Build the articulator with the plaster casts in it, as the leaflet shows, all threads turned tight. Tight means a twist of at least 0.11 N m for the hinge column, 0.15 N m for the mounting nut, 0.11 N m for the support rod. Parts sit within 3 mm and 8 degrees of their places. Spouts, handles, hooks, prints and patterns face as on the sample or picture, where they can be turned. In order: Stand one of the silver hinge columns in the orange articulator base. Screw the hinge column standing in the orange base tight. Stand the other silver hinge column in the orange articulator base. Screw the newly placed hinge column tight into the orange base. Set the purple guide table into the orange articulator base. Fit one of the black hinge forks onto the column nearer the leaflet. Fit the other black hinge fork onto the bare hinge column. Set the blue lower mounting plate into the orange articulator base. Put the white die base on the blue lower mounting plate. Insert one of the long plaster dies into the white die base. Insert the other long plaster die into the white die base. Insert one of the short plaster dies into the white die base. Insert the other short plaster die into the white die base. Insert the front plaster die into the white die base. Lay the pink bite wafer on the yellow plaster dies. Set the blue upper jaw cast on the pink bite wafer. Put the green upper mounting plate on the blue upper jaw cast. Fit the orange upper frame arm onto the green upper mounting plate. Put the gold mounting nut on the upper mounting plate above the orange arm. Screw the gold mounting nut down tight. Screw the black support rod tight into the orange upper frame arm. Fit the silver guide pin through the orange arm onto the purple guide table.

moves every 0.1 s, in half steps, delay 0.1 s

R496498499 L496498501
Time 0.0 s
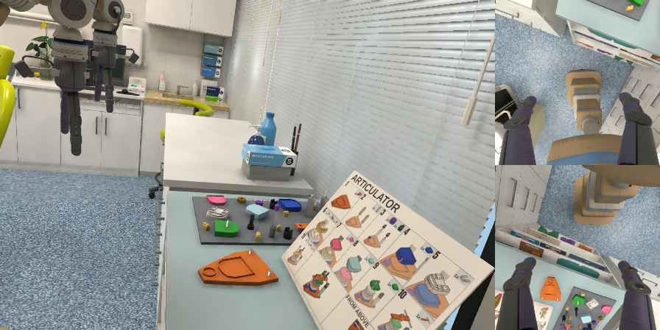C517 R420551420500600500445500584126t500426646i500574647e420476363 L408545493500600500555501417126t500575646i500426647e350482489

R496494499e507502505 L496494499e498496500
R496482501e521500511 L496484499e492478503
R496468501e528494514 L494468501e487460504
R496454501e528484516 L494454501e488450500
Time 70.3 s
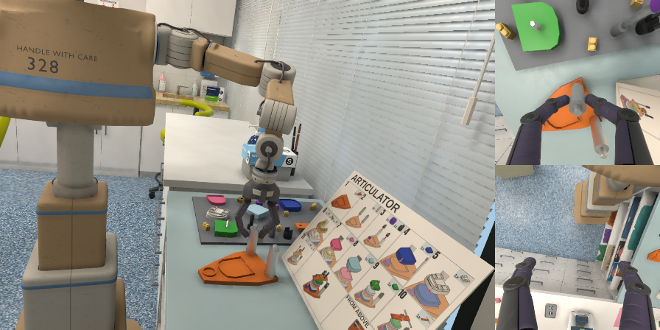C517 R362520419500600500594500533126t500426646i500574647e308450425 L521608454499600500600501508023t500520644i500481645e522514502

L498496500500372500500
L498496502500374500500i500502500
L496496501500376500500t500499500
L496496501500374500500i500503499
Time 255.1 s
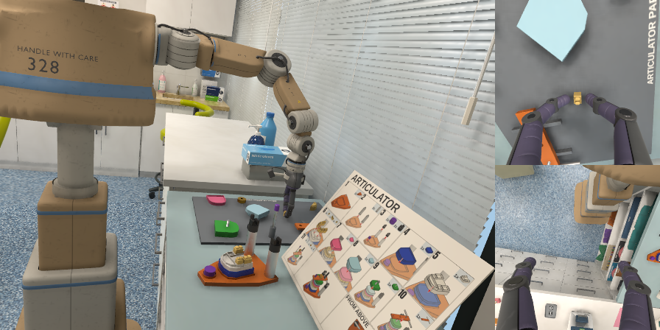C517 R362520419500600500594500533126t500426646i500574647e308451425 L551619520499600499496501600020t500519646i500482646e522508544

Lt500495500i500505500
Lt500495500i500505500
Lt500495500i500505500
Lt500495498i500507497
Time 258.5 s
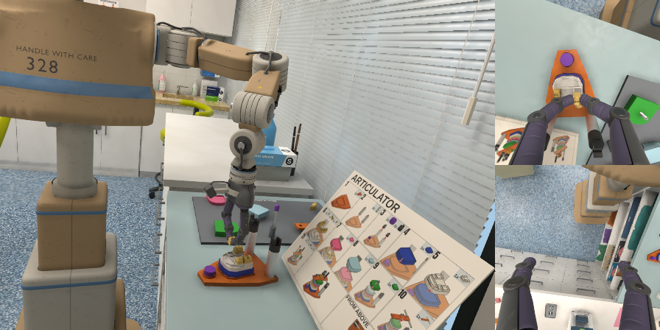C517 R362520418500600500594500533126t500426646i500574647e308451425 L507604437499600500449500586005t500510645i500489646e515509484

hold
hold
hold
hold
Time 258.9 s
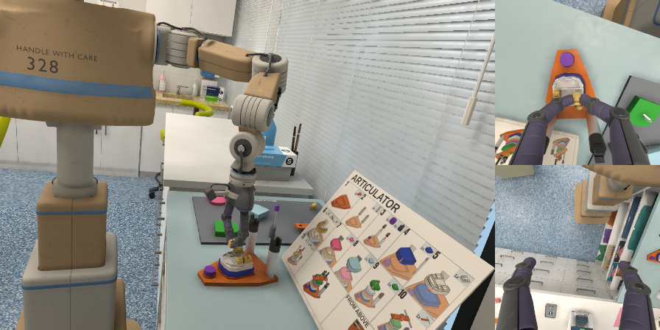C517 R362520419500600500594500533126t500426646i500574647e308451425 L508605437500600499449501586005t500510645i500489646e516510484

hold
L497498504
hold
L497496504500498500500
hold
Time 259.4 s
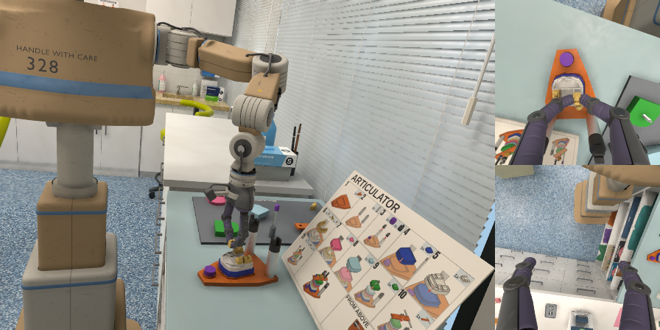C517 R362520419500600500594500533126t500426646i500574647e308451425 L507606437500600499449501586005t500510645i500489646e516510485

L498496502
L500502502
L499510504
L499516506
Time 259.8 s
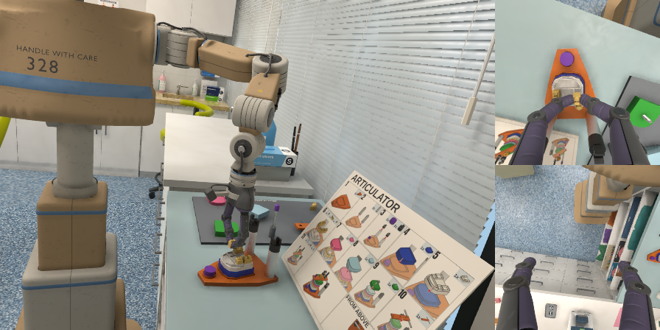C517 R362520419500600500594500533126t500426646i500574647e308451425 L508606437499600499448500585005t500510645i500489646e516510485

L497518504
L498516502
L498510502
L498508502
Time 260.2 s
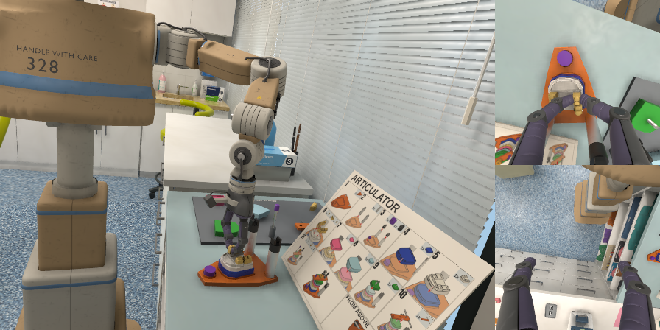C517 R362520419500600500594500533126t500426646i500574647e308451425 L508610438499600499448500585005t500510645i500489646e515512484

L498508502
L498508502
L498510502i500537476
L498510502t500475486
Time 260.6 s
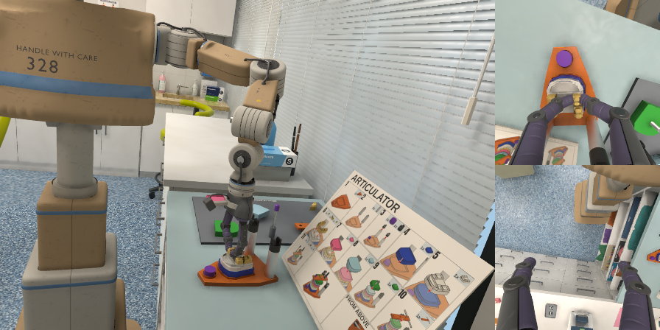C517 R362520419500600500594500533126t500426646i500574647e308451425 L508612438499600499448501586005t500510645i500488646e515513484

L497508504502500500500t500474485i500537476
Lt500473484i500539474
hold
hold
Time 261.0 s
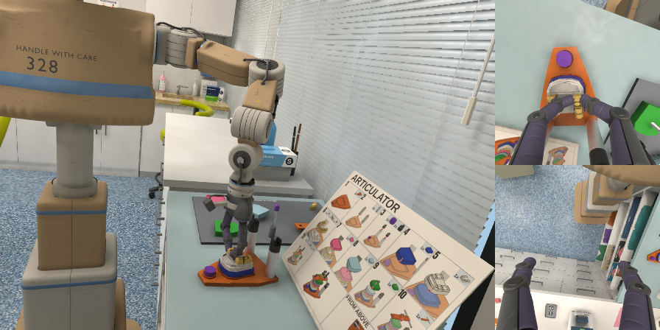C517 R362520419500600500594500533126t500426646i500574647e308451425 L508612437500600499448500585005t500510645i500489645e514513483

hold
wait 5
L497502504t500483492i500526487
L497498504t500497499i500505499
L497496504t500502500i500499500
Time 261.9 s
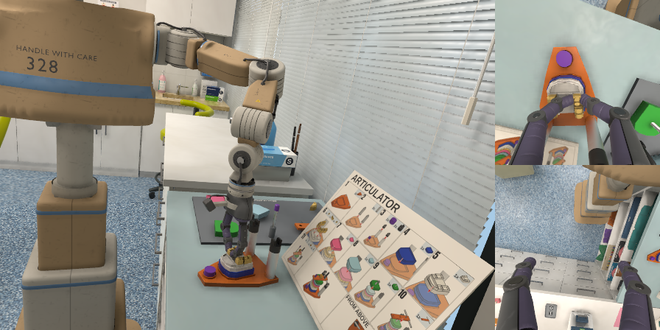C517 R362520419500600500594500533126t500426646i500574647e308451425 L508612437500600499448500585005t500510645i500489645e514513483

L497494504t500504500i500497500
L497488504i500497499
L498482502
L498478502
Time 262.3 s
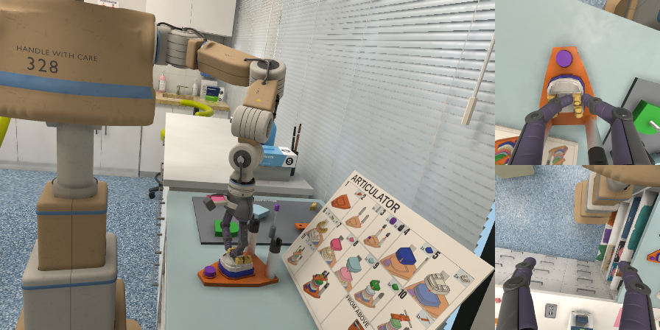C517 R362520418500600500594500533126t500426646i500574647e308451425 L508611437499600500448500586012t500514645i500486646e515513484

L498478502t500502500i500499501
L498484502t500503500i500498501
hold
Lt500502501
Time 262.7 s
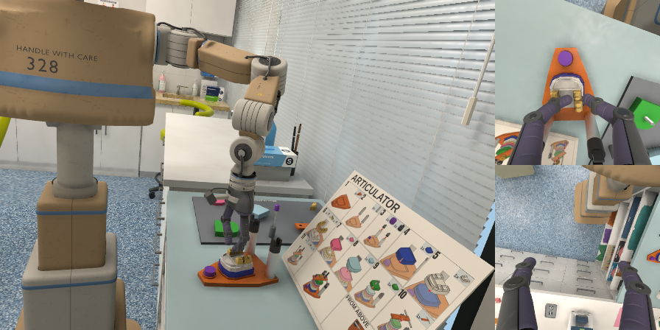C517 R362520419500600500594500533126t500426646i500574647e308451425 L508608437499600500448500585015t500516645i500484645e515511484

Li500499501
L498494502t500505501i500495501
L498484502
L497470504i500496500
L501448508
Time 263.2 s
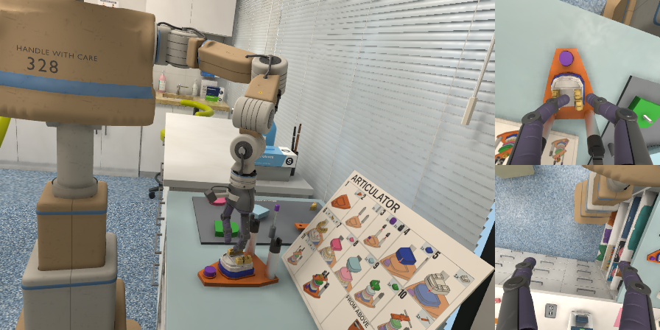C517 R362520419500600500594500533126t500426646i500574647e308451425 L508606437499600500448500586026t500522646i500479647e515511484

L508428517500498500500
L523420539500494500500e523448541
L540428566500490500500e528440564
L553448586500486500500e528452580
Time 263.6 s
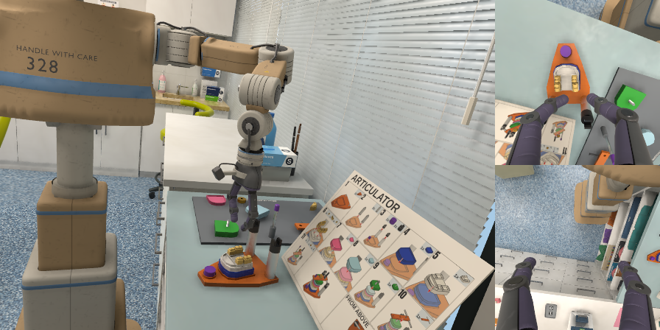C517 R362520418500600500594500533126t500426646i500574647e308451425 L510594441500600499447500585028t500523646i500478647e519504490

L560468597502486500500
L565484602502484500500
L565494600502484500500
L565502604502484500500
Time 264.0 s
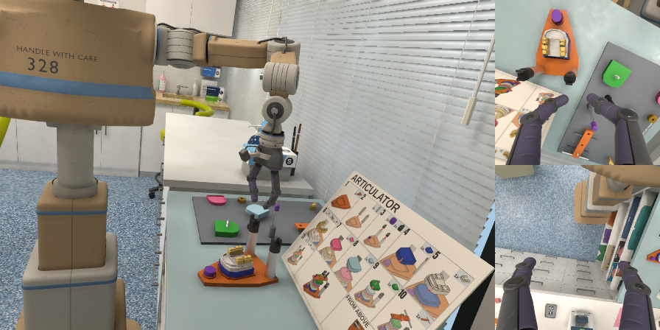C517 R362520419500600500594500533126t500426646i500574647e308451425 L524587462499600499437500578028t500523646i500478647e524498509

L563506601502484498500
L563512601500484498500
L563516601500484498500
L563520599502484498500
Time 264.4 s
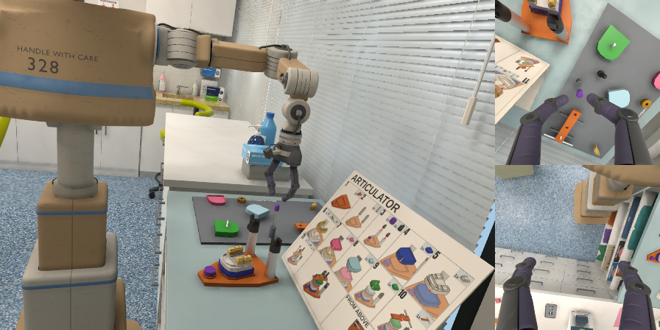C517 R362520419500600500594500533126t500426646i500574647e308451425 L536589480499600499430500571028t500523646i500478647e525502529

L564522597502484498500
L564524597500486498500
L561526599500486498500
L561528601500484498500
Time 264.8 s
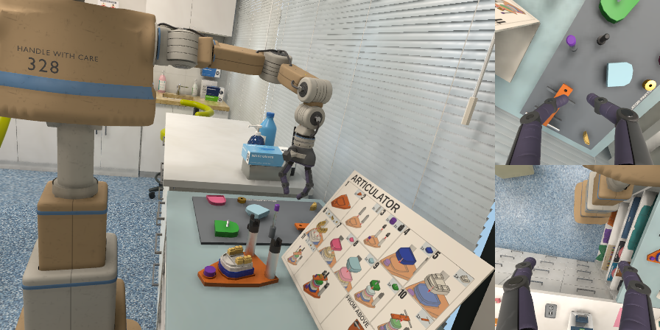C517 R362520419500600500594500533126t500426646i500574647e308451425 L551594502499600499422500563028t500523646i500478647e523506542

L560528597502484498500
L562532597502484498500
L562534595500486498500
L560536595500486498500
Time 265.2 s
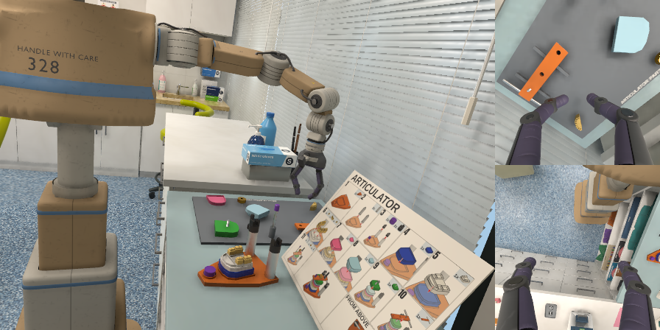C517 R362520419500600500594500533126t500426646i500574647e308451425 L564601522499600500415499553028t500523646i500478647e522507545

L559534589501486496500
L552532578501488496500
L544530564500490498500e502556458
L528524546500492498500e496562473
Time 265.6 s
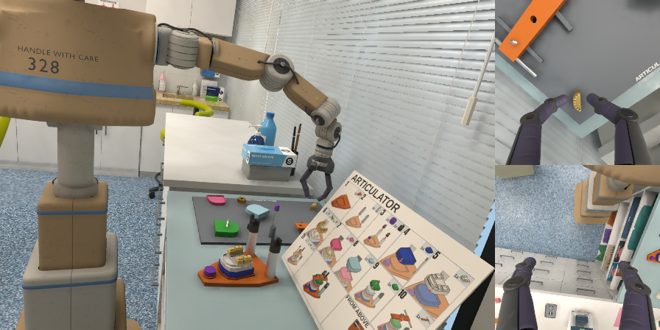C517 R362520419500600500594500533126t500426646i500574647e308451425 L576609539500600500411500545028t500523646i500478647e524510536

L512522530e491556489
L502512516500498500500e494530497
Le498510500
hold
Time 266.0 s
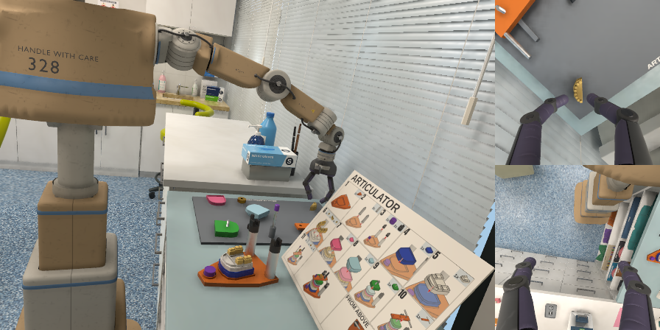C517 R362520419500600500594500533126t500426646i500574647e308451425 L580613545499600500410499543028t500523646i500478647e523520533

hold
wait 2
L494496501
L492496499
hold
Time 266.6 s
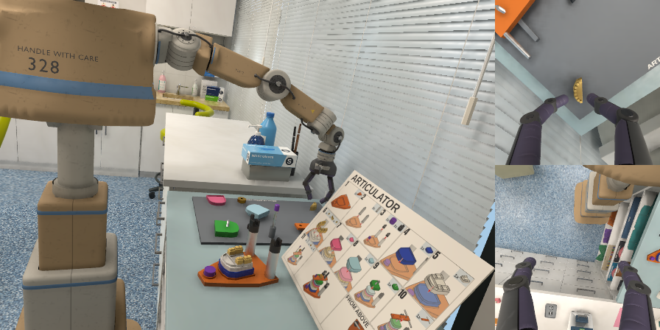C517 R362520419500600500594500533126t500426646i500574647e308451425 L580613545500600500410500543028t500523646i500478647e523520533

hold
hold
L496504499
L496512499
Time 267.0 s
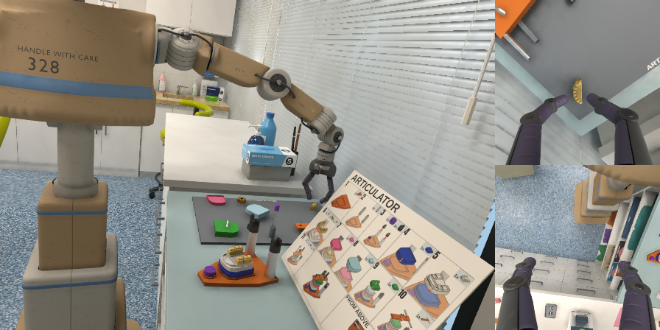C517 R362520419500600500594500533126t500426646i500574647e308451425 L579613544500600500410500543028t500523646i500478647e523519533

L496518499
L494520501
L494516501
L494510501
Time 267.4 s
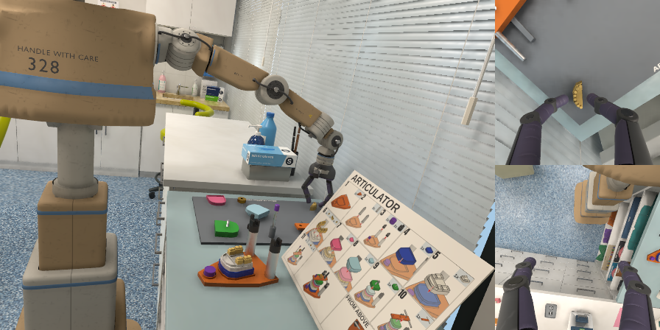C517 R362520419500600500594500533126t500426646i500574647e308451425 L579617544500600500410499543028t500523646i500478647e522525532

hold
hold
hold
L496496501t500494500i500510500
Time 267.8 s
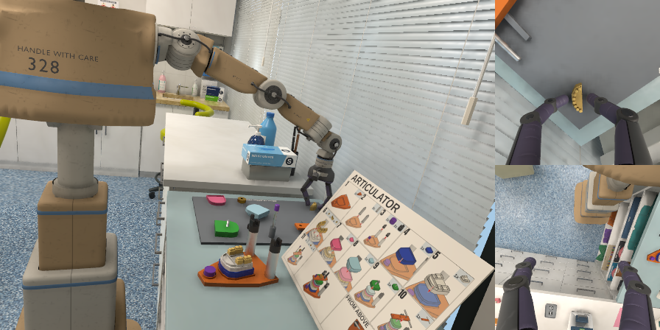C517 R362520419500600500594500533126t500426646i500574647e308451425 L579619544500600500410500543028t500523646i500478647e521527532

hold
Lt500494500i500505500
Lt500494500i500505500
Lt500493498i500509497
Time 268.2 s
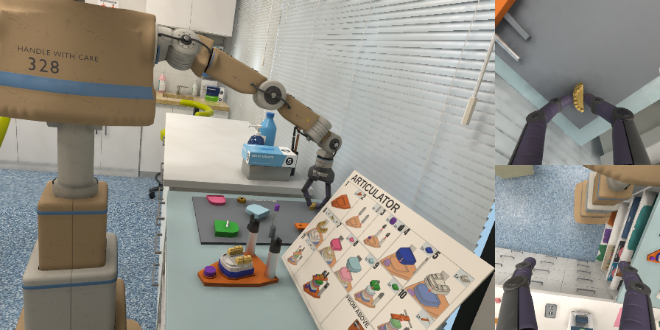C517 R362520419500600500594500533126t500426646i500574647e308451425 L579619544500600500410500543015t500517647i500485647e521527532

Lt500484492i500524488
Lt500476487i500535479
Lt500480490i500530483
hold
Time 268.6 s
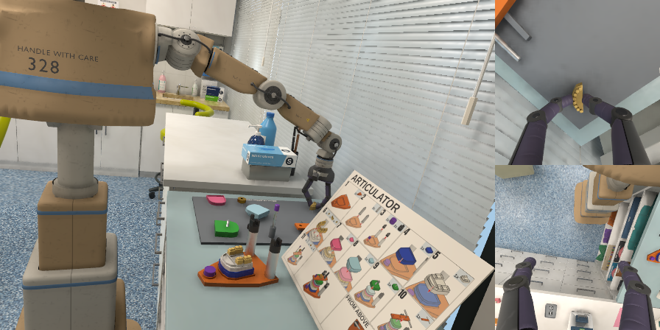C517 R362520419500600500594500533126t500426646i500574647e308451425 L579619544500600500410500543010t500514645i500487646e521527532

Lt500480490i500530483
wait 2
L496488499
L494476497
L489462488500506498500
L479452473500514498500
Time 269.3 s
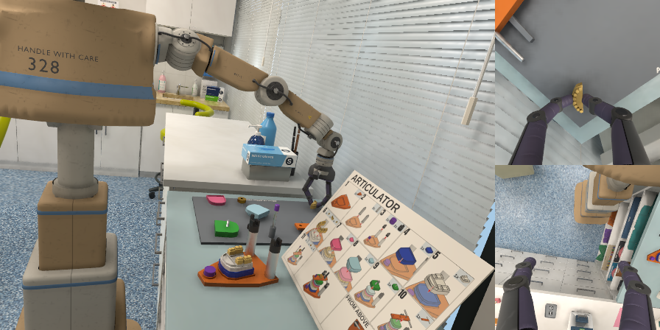C517 R362520419500600500594500533126t500426646i500574647e308451425 L579617544500600500410500543010t500514645i500487646e522525532

L465448457500524500500
L453446441500532502500
L443446428500540502500
L442450420502544502500
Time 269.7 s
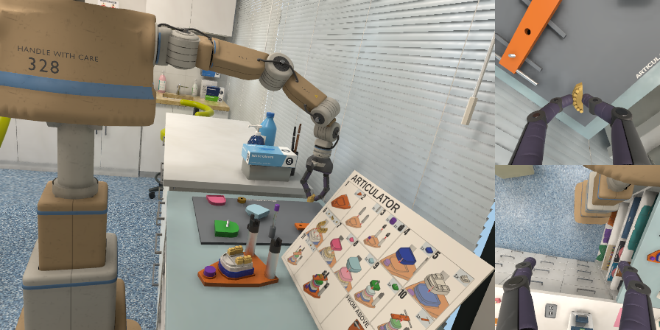C517 R362520419500600500594500533126t500426646i500574647e308451425 L573607534501600500419501559010t500514645i500487646e523510538

L443452416502548502500
L445458414500548502500
L443462414500546502500
L443466416500546500500
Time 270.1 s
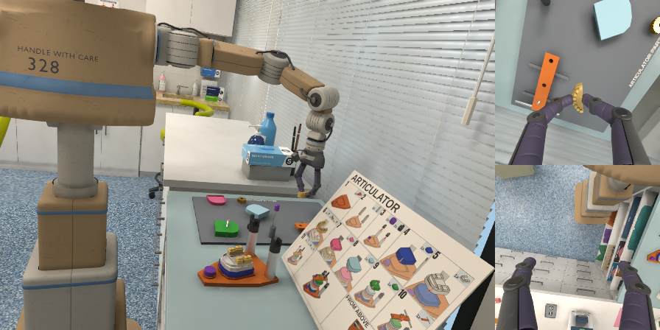C517 R362520419500600500594500533126t500426646i500574647e308451425 L563599519500600500440500580010t500514645i500487646e521506545

L443468416500546500500
L443470416500546502500
L443472414500546502500
L441474413500546502500
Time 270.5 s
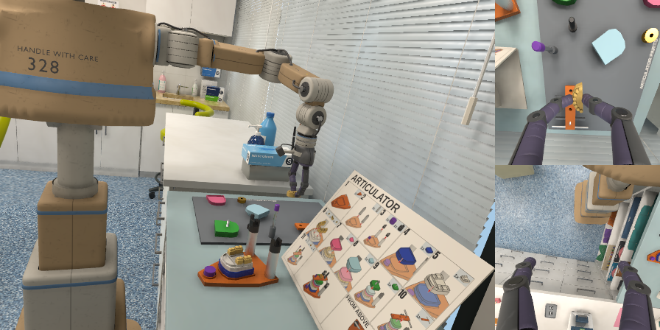C517 R362520419500600500594500533126t500426646i500574647e308451425 L550593499501600501473499596010t500514645i500487646e523505542

L441476413500548502500
L441480415500548502500
L443482416500546500500
L441484413500548500500e504486426
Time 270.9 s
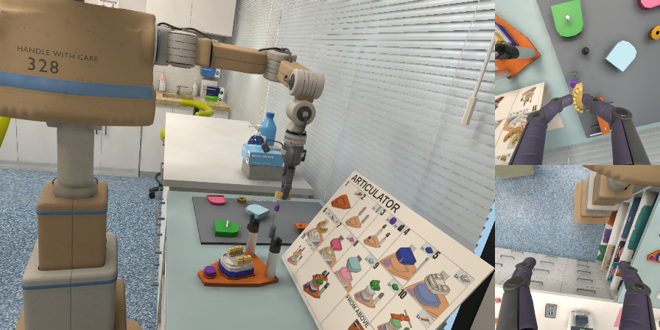C517 R362520419500600500594500533126t500426646i500574647e308451425 L539589481500600501507499600010t500514645i500487646e525505531

L441486413498548502500e500478421
L439488411498548502500e495468415
L439494413500548500500e490468408
L441498413500548500500e484476407
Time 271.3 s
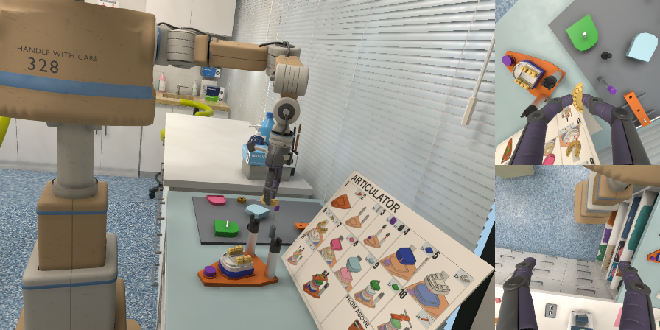C517 R362520419500600500594500533126t500426646i500574647e308451425 L527587463500600500540500592010t500514645i500487646e525501515

L443502416500548500500
L443510416500548500500
L442520418498546500500i500531482
L444532420498544500500
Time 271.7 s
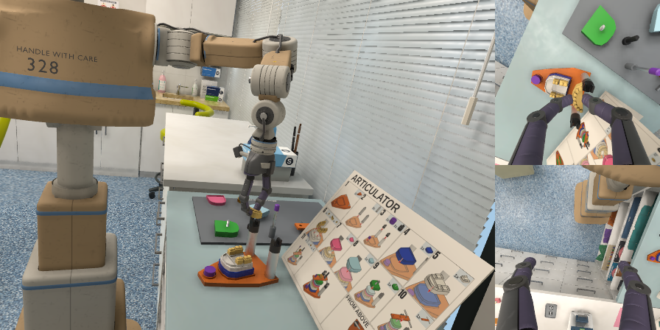C517 R362520419500600500594500533126t500426646i500574647e308451425 L516589445501600501569499573010t500514645i500487646e521497496

L453544431498538500500
L463556449500530500500
L474558468498520500500
L486548486498510500500
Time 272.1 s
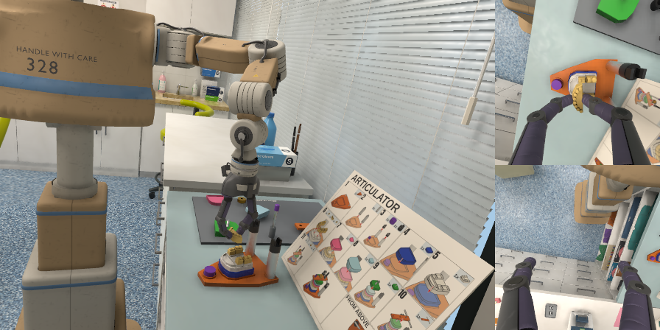C517 R362520418500600500594500533126t500426646i500574647e308451425 L507599432501600501584499554010t500514645i500487646e513502480

L494530497
L500512502
hold
hold
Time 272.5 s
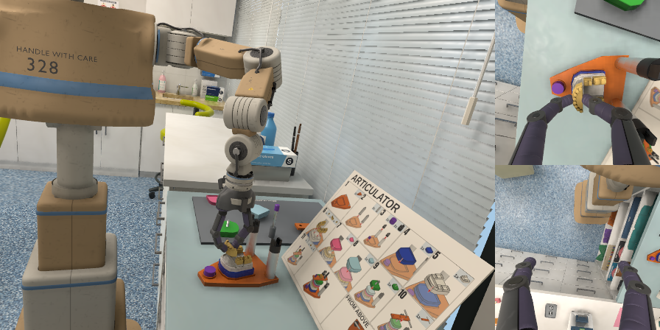C517 R362520419500600500594500533126t500426646i500574647e308451425 L506605431501600500586499551010t500514645i500488646e511507477

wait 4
L499498504
hold
hold
L498496502
